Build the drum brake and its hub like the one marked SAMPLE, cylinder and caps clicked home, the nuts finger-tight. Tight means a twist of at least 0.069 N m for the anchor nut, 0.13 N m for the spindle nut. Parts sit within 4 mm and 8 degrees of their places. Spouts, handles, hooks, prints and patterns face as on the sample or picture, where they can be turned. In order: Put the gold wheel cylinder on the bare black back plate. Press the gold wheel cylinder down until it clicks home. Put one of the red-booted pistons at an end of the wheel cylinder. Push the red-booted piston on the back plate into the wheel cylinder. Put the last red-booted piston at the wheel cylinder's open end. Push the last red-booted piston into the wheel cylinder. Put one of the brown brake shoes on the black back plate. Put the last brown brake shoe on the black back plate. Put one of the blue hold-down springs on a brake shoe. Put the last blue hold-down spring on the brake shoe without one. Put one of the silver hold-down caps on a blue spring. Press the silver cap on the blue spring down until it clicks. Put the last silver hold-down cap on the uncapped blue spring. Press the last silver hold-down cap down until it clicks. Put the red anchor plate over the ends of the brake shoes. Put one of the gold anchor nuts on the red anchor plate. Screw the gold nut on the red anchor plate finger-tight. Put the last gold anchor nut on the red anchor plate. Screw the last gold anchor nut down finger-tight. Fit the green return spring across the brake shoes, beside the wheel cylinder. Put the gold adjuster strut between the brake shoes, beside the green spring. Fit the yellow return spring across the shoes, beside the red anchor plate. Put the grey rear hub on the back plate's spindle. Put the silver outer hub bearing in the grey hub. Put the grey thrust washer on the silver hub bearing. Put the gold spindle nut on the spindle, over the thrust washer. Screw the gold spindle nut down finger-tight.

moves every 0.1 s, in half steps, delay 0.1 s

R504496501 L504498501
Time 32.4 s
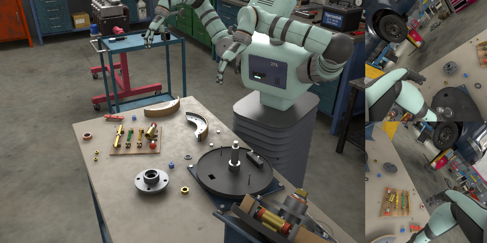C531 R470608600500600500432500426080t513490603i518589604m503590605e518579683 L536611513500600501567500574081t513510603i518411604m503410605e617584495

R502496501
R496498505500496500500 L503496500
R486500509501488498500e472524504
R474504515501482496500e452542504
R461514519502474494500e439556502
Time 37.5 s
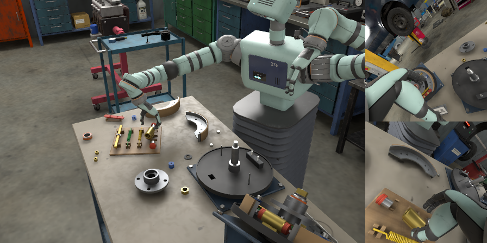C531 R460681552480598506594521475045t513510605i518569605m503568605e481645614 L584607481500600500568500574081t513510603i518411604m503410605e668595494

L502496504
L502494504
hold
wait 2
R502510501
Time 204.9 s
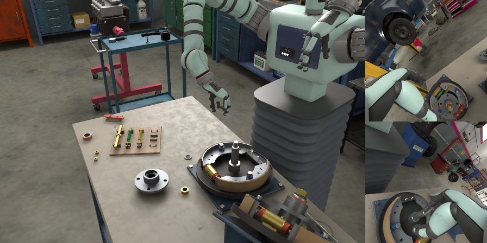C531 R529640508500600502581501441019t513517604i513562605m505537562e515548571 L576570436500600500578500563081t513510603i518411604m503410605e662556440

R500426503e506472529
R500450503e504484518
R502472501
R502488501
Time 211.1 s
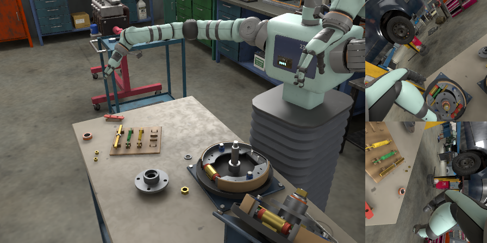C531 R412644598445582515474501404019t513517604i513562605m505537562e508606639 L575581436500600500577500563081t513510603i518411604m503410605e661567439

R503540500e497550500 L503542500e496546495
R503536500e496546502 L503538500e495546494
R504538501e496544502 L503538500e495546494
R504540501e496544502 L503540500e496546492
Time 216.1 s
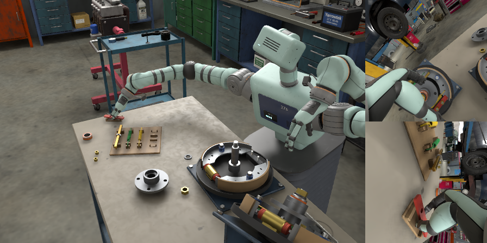C531 R412697598444582515474500403005t513526604i513553605m505537558e507658644 L576626436500600500578500563081t513510603i518411604m503410605e656619431

R503494500m500500497
R503476500
R507460498500498500500
R534454481500488500500m500501498
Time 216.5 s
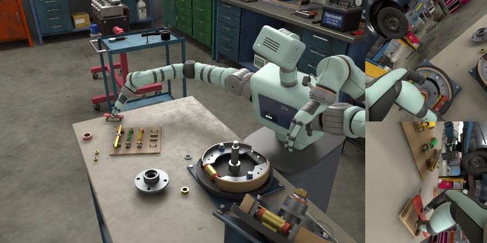C531 R412694598444582515474500403005t513526604i514553605m505537555e507657644 L576626436500600500577500563081t513510603i518411604m503410605e656619431

R564456461500474500500
R583464449500466500500
R589472444500462500500
R589478444500462500500
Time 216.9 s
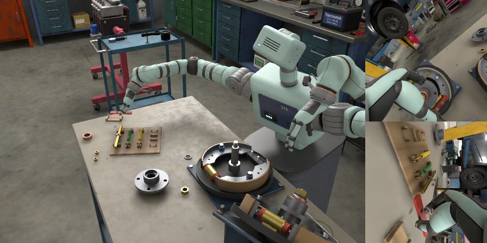C531 R426686589442581504493500400006t513526604i514553605m505538553e511654648 L576626436500600500577500563081t513510603i518411604m503410605e656619431

R590480443498462499500
R590482443498460499500
R589482441501460498500
R589484441501460498500
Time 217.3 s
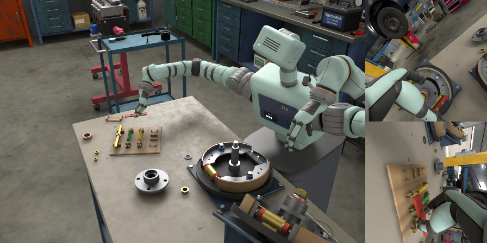C531 R445682576443581488522500402006t513526604i514553605m505538553e515657651 L576626436500600500577500563081t513510603i518411604m503410605e656619431

R590484443498460499500e498498499
R590484443498460499500e494492495
R589484441498460499500
R589486441498460499500
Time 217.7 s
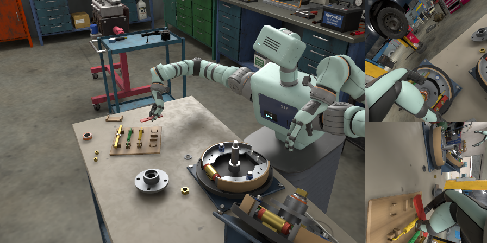C531 R464680563449582472549501413006t513526604i514553605m505538553e515656651 L576626436500600500578500563081t513510603i518411604m503410605e656619431

R589486441498462499500
R589486441500462500500
R587486443500460500500
R589484441500460497500e466450465
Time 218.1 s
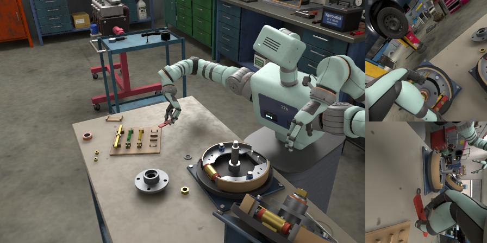C531 R483677549459582459572501430006t513526604i514553605m505538553e511653648 L576626436500600500577500563081t513510603i518411604m503410605e656619431

R587486440500460497500e464440458
R585488443498462499500
R582486447498462499500e453502445 Le498500499
R583486445498462499500e440550430
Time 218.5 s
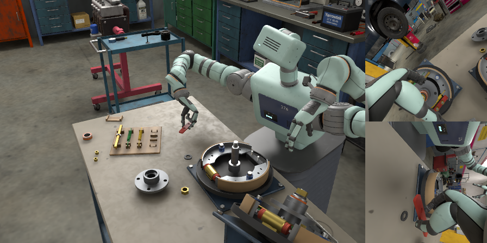C531 R502675536473582450588501453006t513526604i514553605m505538553e504642640 L576626436500600500577500563081t513510603i518411604m503410605e656619431

R586488442498460499500e434566411
R587490440500460500500e438560396
R588488439500460500500e446546382
R588488439497460500500e458534379
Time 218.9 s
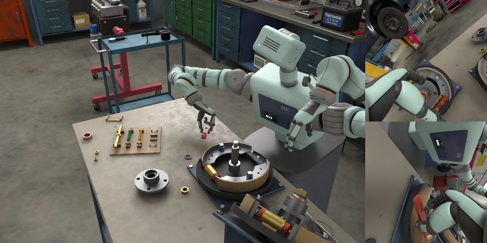C531 R520673523489582444598500481006t513526604i514553605m505538553e492653622 L576626436500600500577500563081t513510603i518411604m503410605e656619431

R587490440498462499500t502513496e470528373
R587490440498462499500
R587492440498462499500
R587494440500462500500
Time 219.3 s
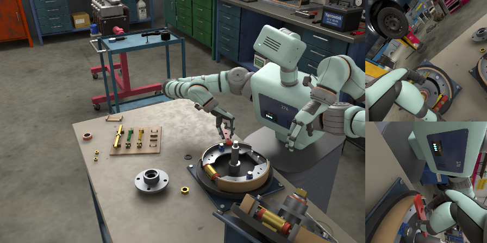C531 R540672510505582443600500510006t513526604i514553605m505538553e485659595 L576626436500600500577500563081t513510603i518411604m503410605e656619431

R586498442500462500500
R581506445498464499500
R570514453498470499500
R543524472498482499500
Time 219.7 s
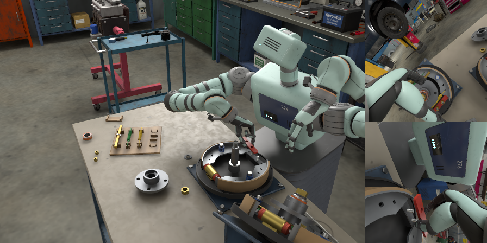C531 R558673497521582447593500537006t513526604i514553605m505538553e488661567 L576627436500600500577500563081t513510603i518411604m503410605e656619431

R516530492
R502520501497498500500
hold
hold
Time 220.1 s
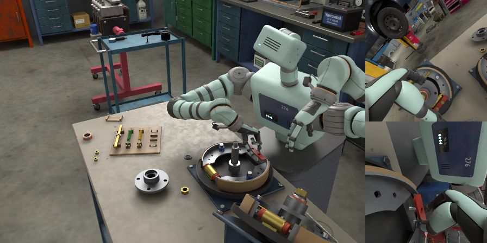C531 R561679495524582448591500542006t513526604i514553605m505538553e491665560 L576627436500600500578500563081t513510603i518411604m503410605e656619431

hold
hold
hold
R498498506
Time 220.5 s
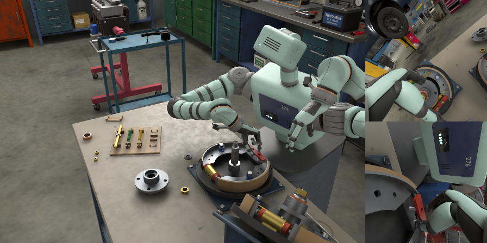C531 R562678495524582448591500542006t513526604i514553605m505538553e491665560 L576627436500600500577500563081t513510603i518411604m503410605e656619431

hold
hold
hold
R500498503
R500500503
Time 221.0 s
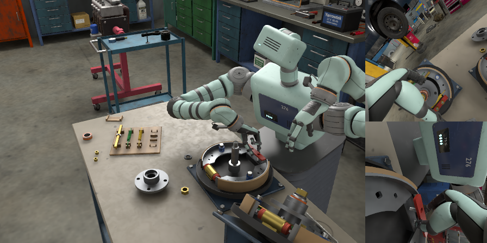C531 R561679495524582448591500542006t513526604i514553605m505538553e491666561 L576627436500600500578500563081t513510603i518411604m503410605e656619431

R500504503
R500506503
R500506503
R500506503
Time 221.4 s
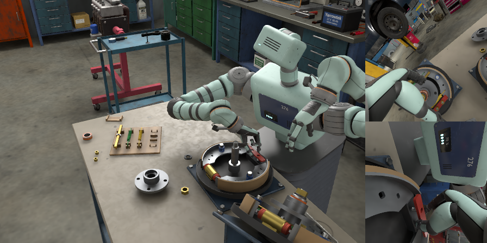C531 R561680495524582448591500542006t513526604i514553605m505538553e491666561 L576627436500600500578500563081t513510603i518411604m503410605e656619431

R500506503
R500506503
R500506503
R500506503
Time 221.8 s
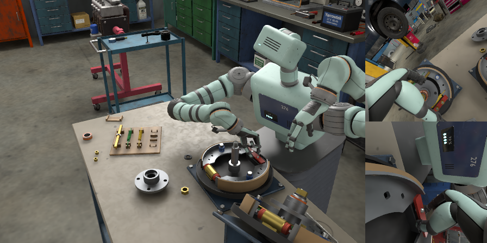C531 R561682495524582448591500542006t513526604i514553605m505538553e491668561 L576627436500600500578500563081t513510603i518411604m503410605e656619431

R500504503
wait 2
R500496503
hold
R500498503
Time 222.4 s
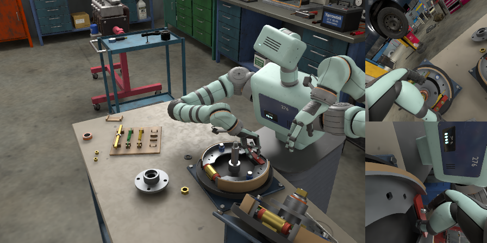C531 R561683495524582448591500542006t513526604i513553605m505538553e491669562 L576627436500600500577500563081t513510603i518411604m503410605e656619431

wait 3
Rt501507498i501493498
Rt500501500i500499500
Rt500499500i500501500
Rt500498500i500501500
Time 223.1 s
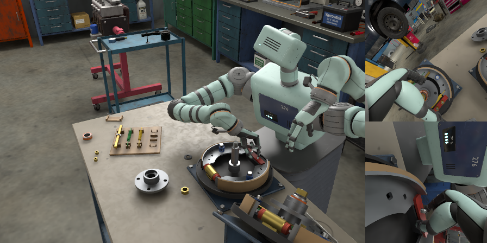C531 R561683495524582448591500542007t513526605i513554605m505538553e491669562 L576627436500600500578500563081t513510603i518411604m503410605e656619431

Rt500498500i500502500
Rt500498500i500502500
Rt500497500i500503500
Rt500497500m500500501
Rm500499504
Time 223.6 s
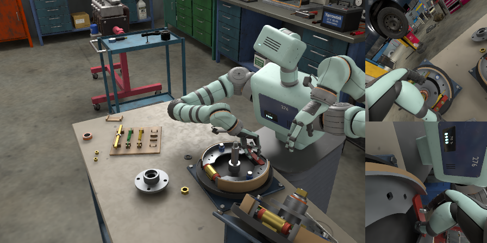C531 R561683495524582448591500542012t513523605i513557605m505538553e491669562 L576627436500600500578500563081t513510603i518411604m503410605e656619431

Rm500500505
R500488503t500499500m500500505
R500470503m500500505
R492462504502506501500m500499503
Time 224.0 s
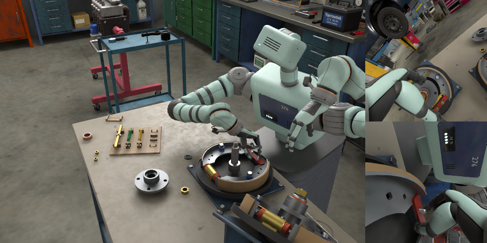C531 R561682495524582448591500542014t513521604i513558605m505537558e491668561 L576627436500600500578500563081t513510603i518411604m503410605e656619431

R477466508506520502500m500499503
R462476511509530502500m500500502
R455484514509534502500
R455488514509536502500
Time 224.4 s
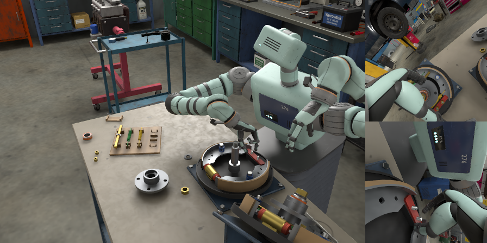C531 R556676496516584448595500530014t513520604i513558605m505536562e488662565 L576627436500600500578500563081t513510603i518411604m503410605e656619431

R455490514510536503500
R453492513512536501500
R454494511510536500500
R454494511510536500500
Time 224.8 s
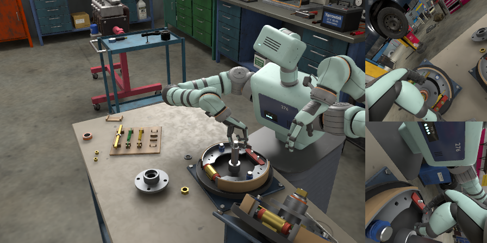C531 R545674499501588453600500503014t513520604i513558605m505537562e485656575 L576627436500600500578500563081t513510603i518411604m503410605e656619431

R453494513511538498500
R453492513511538498500
R454494511510536497500
R454494511510536497500
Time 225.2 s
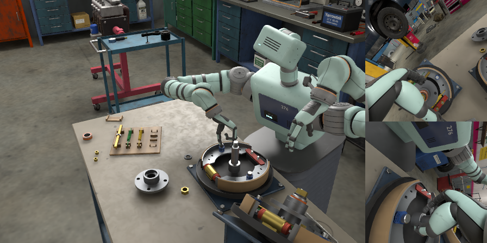C531 R534674501490592462597500474014t513520604i513558605m505537562e484651584 L576627436500600500578500563081t513510603i518411604m503410605e656619431

R453494513510536497500
R453496513510536497500
R454496511509536494500
R453496510508536493500
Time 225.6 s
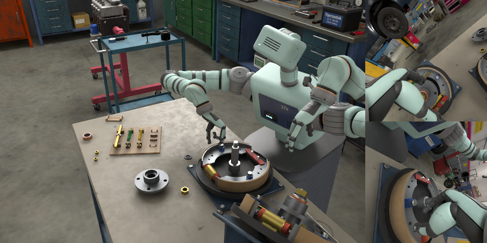C531 R524673504483595472586500449014t513520604i513558605m505537562e484647591 L576627436500600500578500563081t513510603i518411604m503410605e656619431

R452496511508536493500
R452496511508536493500
R453496513508536493500
R452496511506536495500
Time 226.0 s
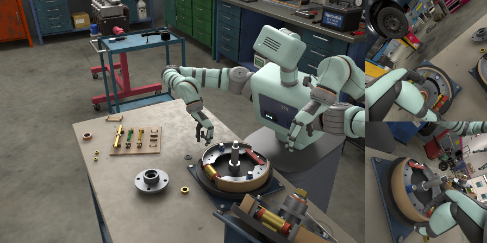C531 R513673506483597483568499427014t513520604i513558605m505537562e485643598 L576627436500600500578500563081t513510603i518411604m503410605e656619431

R452496511505536494500
R453496513504536491500
R452496511504538491500
R452496511504536491500
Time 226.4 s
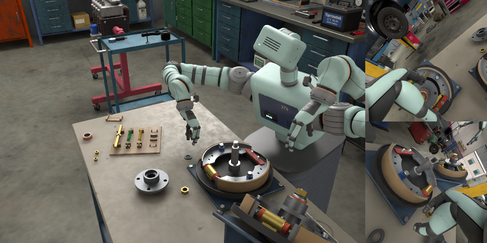C531 R502673508485599492546499411014t513520604i513558605m505537562e486641603 L576627436500600500578500563081t513510603i518411604m503410605e656619431

R452496511504536491500
R452498511502536491500
R452498511502536491500
R453498513502536491500
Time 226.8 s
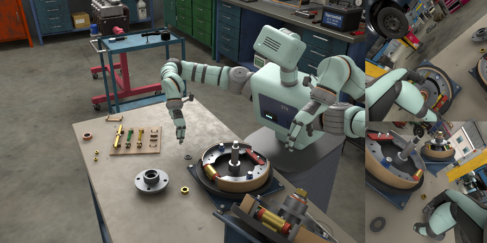C531 R491673511492600498519500402014t513520604i513558605m505537562e487639607 L576627436500600500578500563081t513510603i518411604m503410605e656619431

R452498514500536490500
R450498513500538490500
R450498513500538490500
R450498513497536490500
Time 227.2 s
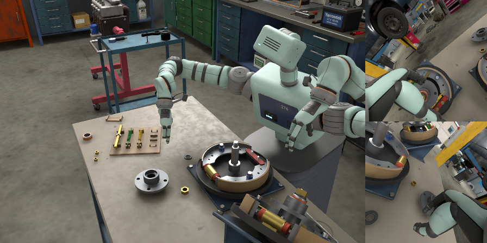C531 R480673513500600500491500400014t513520604i513558605m505537562e487638609 L576627436500600500578500563081t513510603i518411604m503410605e656619431

R452500514497536490500
R453500513496536492500
R453498513496536492500
R452498514496536492500
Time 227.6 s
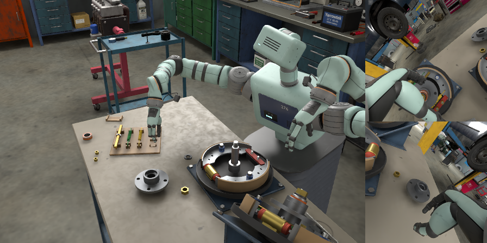C531 R469674516507600497464500407014t513520604i513558605m505537562e488638611 L576627436500600500578500563081t513510603i518411604m503410605e656619431

R452500514494536491500
R452500514493536492500
R452500514493536492500
R454500515492536494500
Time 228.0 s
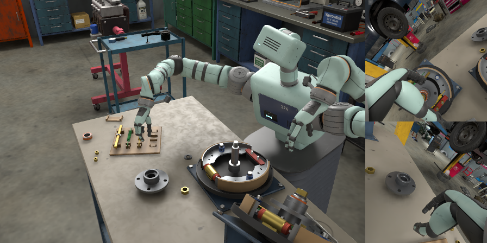C531 R458674518513599490440500420014t513520604i513558605m505537562e489638612 L576627436500600500578500563081t513510603i518411604m503410605e656619431

R455502514492538494500
R453502513492538494500
R453502513492536494500
R454502515492536497500
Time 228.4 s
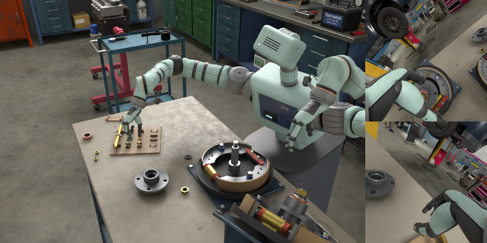C531 R448675521514597480420500440014t513520604i513558605m505537562e489638612 L576626436500600500578500563081t513510603i518411604m503410605e656619431

R454502515492536497500
R455502514490536497500e497498490
R455502514490536497500
R454502515490536497500
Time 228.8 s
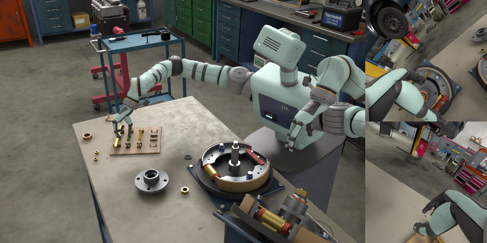C531 R437676523511595471407500464014t513520604i513558605m505537562e488638611 L576626436500600500578500563081t513510603i518411604m503410605e656619431

R455506514488538499500
R455506514490538500500
R456504512490536500500
R455506514489536502500
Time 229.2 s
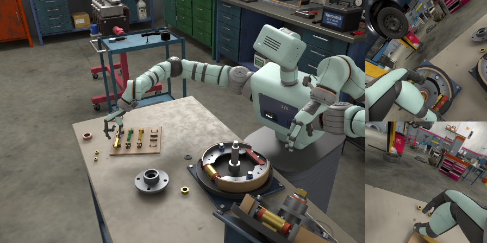C531 R426678526504592461400500492014t513520604i513558605m505537562e487639609 L576627436500600500577500563081t513510603i518411604m503410605e657619431

R456508515490536503500
R458510513490536503500
R456512512489538504500
R458520513489536504500
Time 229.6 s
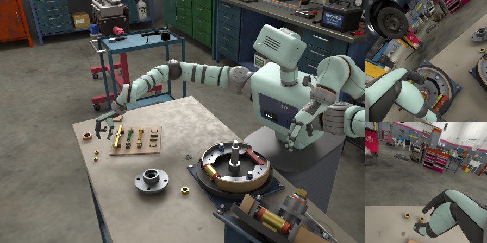C531 R415680528491589454402500519014t513520604i513558605m505537562e486641605 L576626436500600500578500563081t513510603i518411604m503410605e657619431

R462532511492532504500
R471538508495526504500
R488538503
R499528502
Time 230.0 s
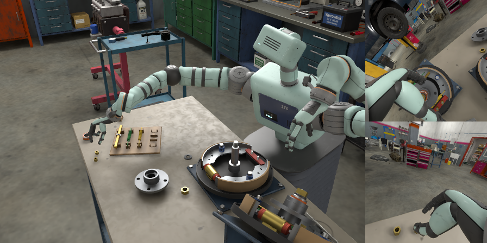C531 R407686530479585452408500540014t513520604i513558605m505537562e485646600 L576627436500600500577500563081t513510603i518411604m503410605e657619431

R503512502
hold
hold
hold
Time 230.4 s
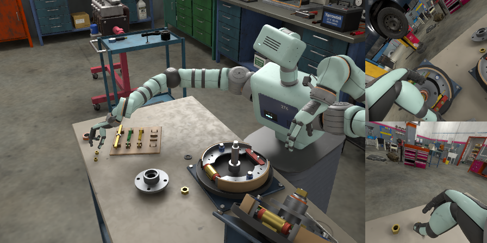C531 R406691531477585453410499543014t513520604i513558605m505537562e485648599 L576626436500600500577500563081t513510603i518411604m503410605e657619431

hold
hold
R503496500
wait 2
R504506501
R506516499
R506520499
